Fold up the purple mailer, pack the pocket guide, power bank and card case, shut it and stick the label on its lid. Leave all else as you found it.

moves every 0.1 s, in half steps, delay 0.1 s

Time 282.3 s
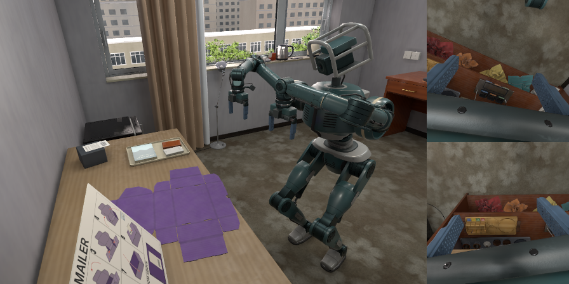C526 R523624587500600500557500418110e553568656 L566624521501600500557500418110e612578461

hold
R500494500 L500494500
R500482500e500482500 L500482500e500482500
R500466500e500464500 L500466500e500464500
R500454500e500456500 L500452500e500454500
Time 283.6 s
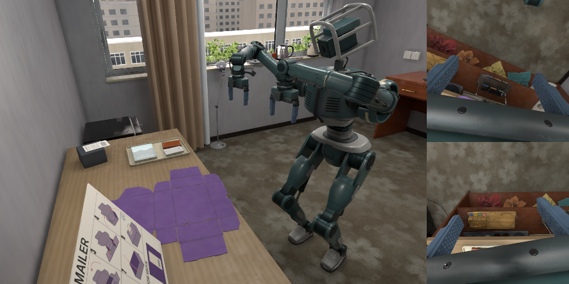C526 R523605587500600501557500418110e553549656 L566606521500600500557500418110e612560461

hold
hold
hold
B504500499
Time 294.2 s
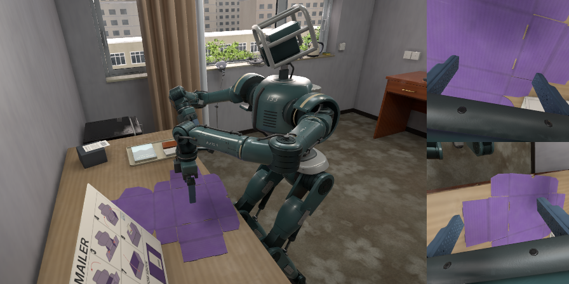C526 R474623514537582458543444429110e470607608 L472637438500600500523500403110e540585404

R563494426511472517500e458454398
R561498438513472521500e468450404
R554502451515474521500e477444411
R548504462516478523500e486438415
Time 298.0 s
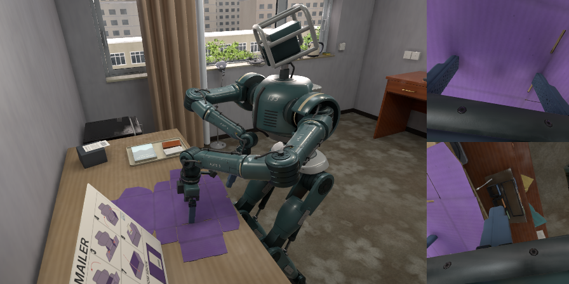C526 R504663480460591491589541521000e471583528 L469661441490599497523500403110e539596405

R478512491
R479502493
R487490496
R492478497
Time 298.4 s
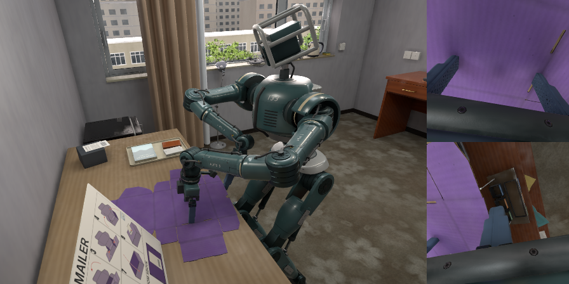C526 R500664479461591491589540521000e470584530 L469661441490599497523500403110e539596405

R488464495501500497500
R484452495502500495500
R474450493502500490500
R466454490503500487500
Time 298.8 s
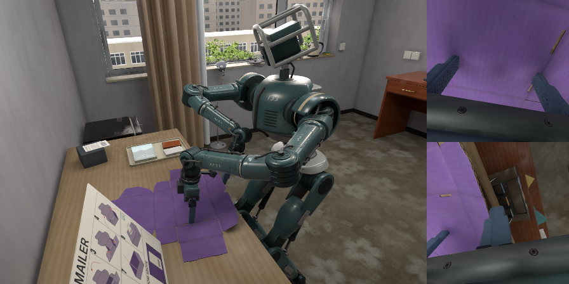C526 R498656479464593492590537521000e469580533 L469661441489599497523500403110e539596405

R458460488504500485500
R453470486502500486500e485484537
R444484483492500488500
R437496482483500493500
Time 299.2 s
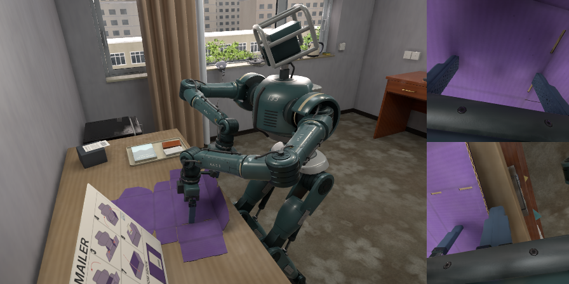C526 R490648477474596492594527522000e465576541 L469661441489599497523500403110e539596405

R433508482471500497500
R437516482466502499500
R451522487473502500500
R466522490482502500500
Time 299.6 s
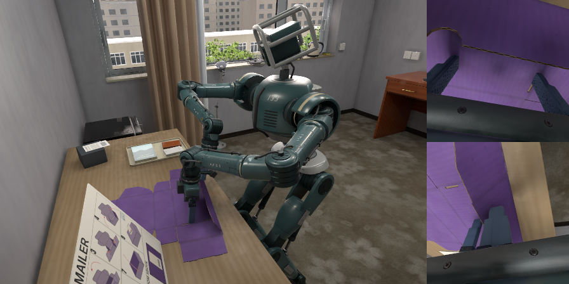C526 R477650474476593472595529515000e460580554 L469661441490599497523500403110e539596405

R477518494
R482516496
hold
R490508498500500500500
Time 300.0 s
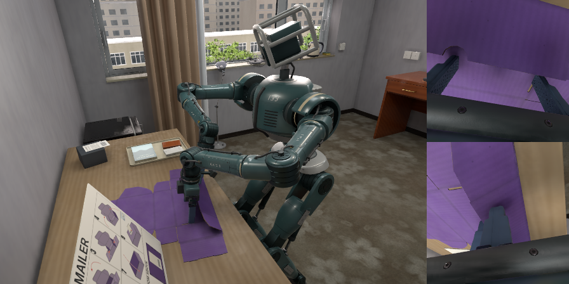C526 R474652473476591467595530513000e459583558 L469661441489599497523500403110e539596405

hold
hold
hold
hold
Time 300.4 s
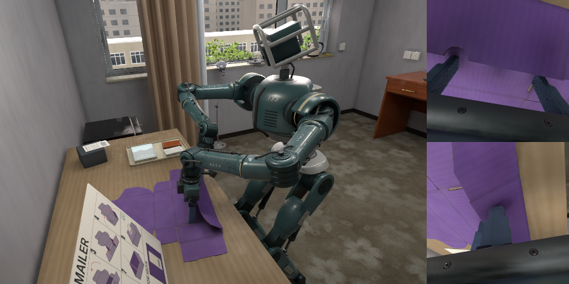C526 R474653473476591467595530514000e459584558 L469661441489599497523500403110e539596405

hold
hold
hold
R495456512503502501536e500466513
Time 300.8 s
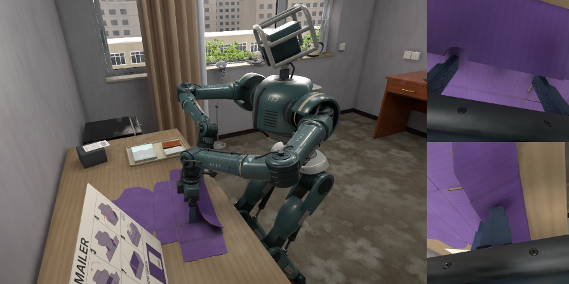C526 R474653473476591467595530514000e459584558 L469661441489599497523500403110e539596405

R491412527502508499500e500442531 Le500506500
R469422540503532492500e500454540
R443460547505556484500e499476538
R426488549506568481500
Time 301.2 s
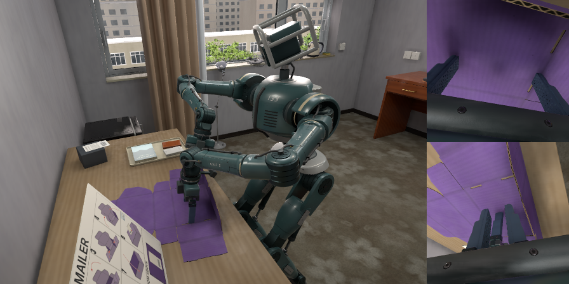C526 R469639480475593472597526498026e459576564 L469661441489599497523500403110e539596405

R423502548506570481500
R421508547508570480500
R420510545506570481500
R422518541506570481500e498508510
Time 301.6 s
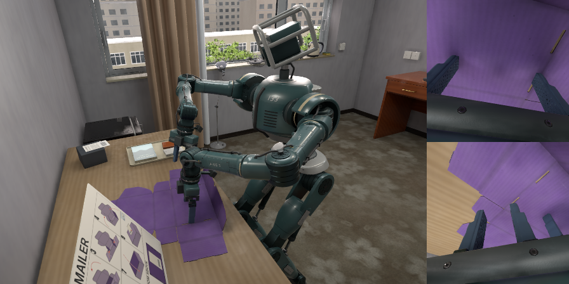C526 R453638491478597489585513449036e459576571 L469661441489599497523500403110e539596405

R421530535506570481500e498512501
R427546523506570481500
R435562513506568481500
R447568506505558484500
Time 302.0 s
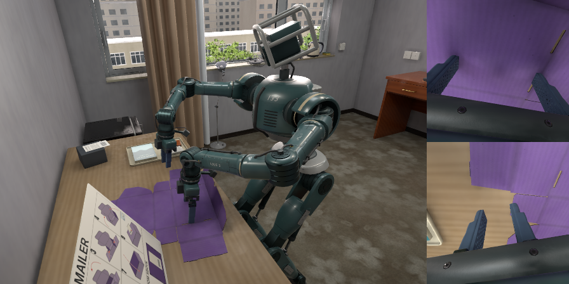C526 R437646498491600502548506412036e458580571 L469661441489599497523500403110e539596405

R461568502504544489500
R479554497502524495500
R491540496
R496528497
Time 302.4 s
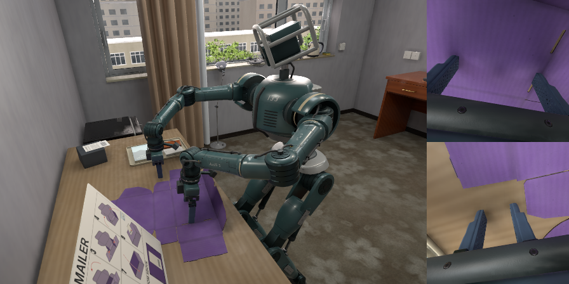C526 R431658499499600505522505403036e458589564 L469661441489599497523500403110e539596405

R497520499
R497514499
hold
hold
R502510481e503494479
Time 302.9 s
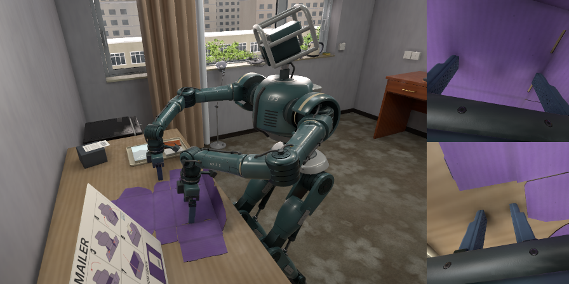C526 R431660499499600505523505403036e458590564 L469661441489599497523500403110e539596405

R504506464e505498466
R503504467e504500469
R501502484e503500492
hold
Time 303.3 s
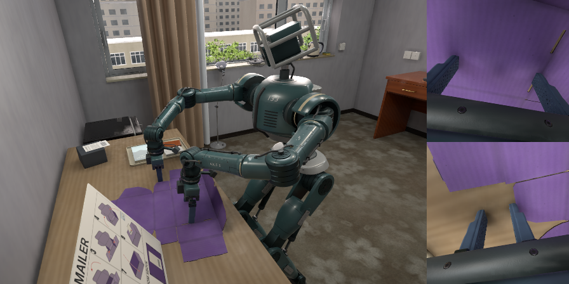C526 R431660495499600506523506403035e459590560 L469661441489599497523500403110e539596405

hold
hold
R499492489
R500482487496498500500
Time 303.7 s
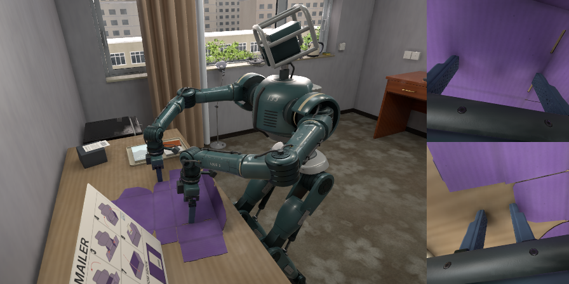C526 R431660495499600506522506403035e459590559 L469661441489599497524500403110e539596405

R501470479485498496500
R506466472472498494500
R508468462466500490500
R511472456466500490500
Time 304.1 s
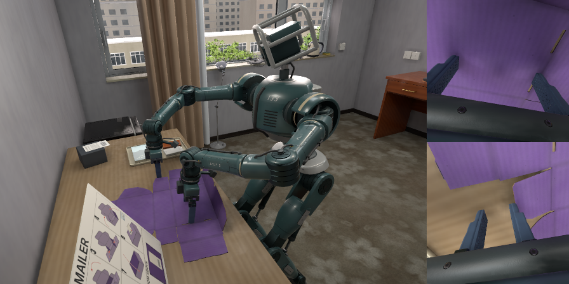C526 R431653493501600494523494403034e458588563 L469661440489599497524500403110e539596405

R514482448474498493500
R515494441487498497500
R517504436504498500500e508494436
R515504436516500505500
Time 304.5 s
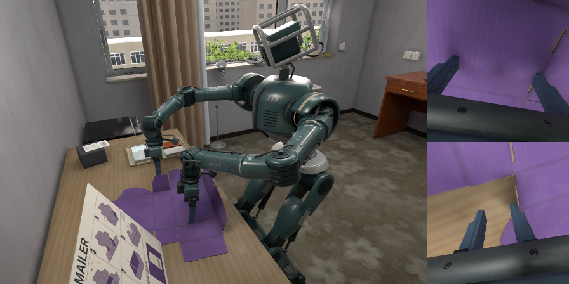C526 R434649482505598480523479405036e458589564 L468661440489599497524500403110e539596405

R514516439521500507500
R511532445523500506500
R506540459520500504500
R504540473513500503500
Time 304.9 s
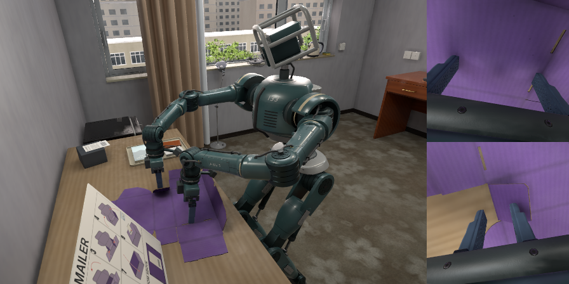C526 R437653470501600496523496403036e463589543 L468661440489599497524500403109e539596405

R500528487506500504500
R498506496
R494466510
R491436522
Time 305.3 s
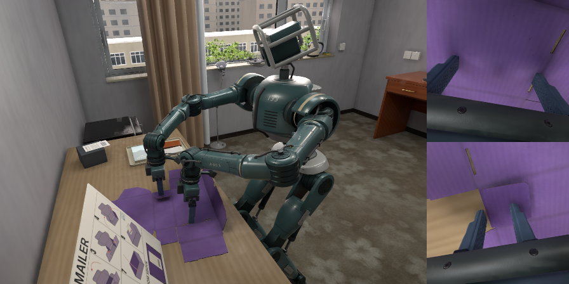C526 R438656468500600500523500403036e467592535 L468661440489599497524500403109e539596405

R488432530e481456539
R489450532e484462535
R492488520
R497522504
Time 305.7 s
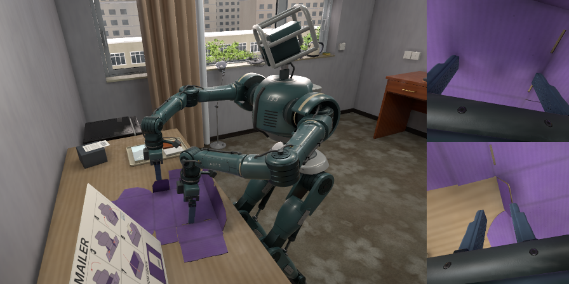C526 R436643474499600500523500403036e463583543 L468661440489599497524500403109e539596405

R498538496
R498534496499500498464
R499524494
R500514491
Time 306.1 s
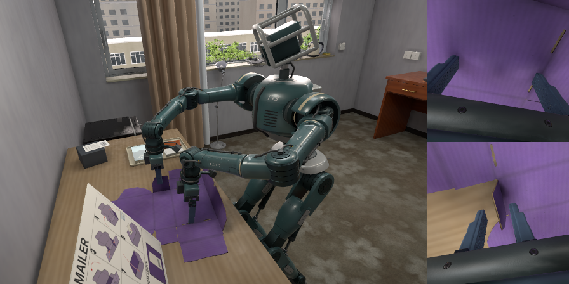C526 R436649474500600499523499403030e463586544 L468661440489599497524500403109e539595405

hold
hold
hold
hold
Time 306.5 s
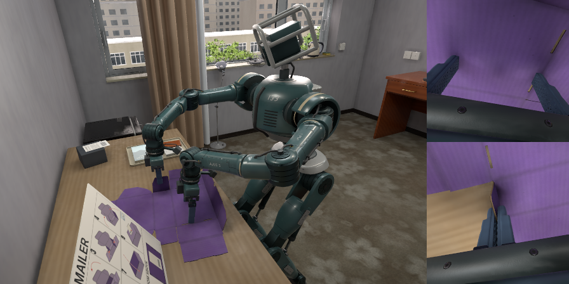C526 R437650472500600499523499403002e464587543 L468661441489599497524500403109e539595405

hold
hold
R508496507501500511506
R521488510498500519500
